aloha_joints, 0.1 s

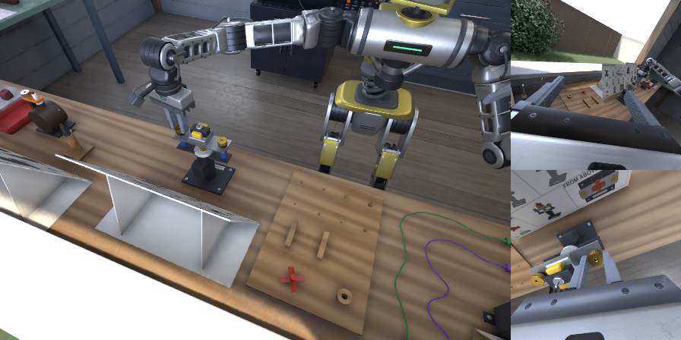R joints 82 67 -62 61 -103 107 6, 452 -550 193, -1 0 -100, -25 -97 0, 26. L joints 26 26 19 138 -101 80 0, 404 177 364, 66 -75 -7, -74 -66 10, 110. Torso joints 399. Base. Camera 952 -175 716, -61 -19 -77, -30 95 0
[0.462, 0.451, 0.339, 2.404, -1.755, 1.397, 0.005, 1.00, 1.432, 1.172, -1.077, 1.069, -1.799, 1.869, 0.107, 0.24, 0.399, 0.000, 0.000, 0.000]

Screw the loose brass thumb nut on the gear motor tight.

[0.462, 0.451, 0.339, 2.404, -1.755, 1.397, 0.005, 1.00, 1.418, 1.168, -1.053, 1.071, -1.815, 1.877, 0.583, 0.18, 0.399, 0.000, 0.000, 0.000]
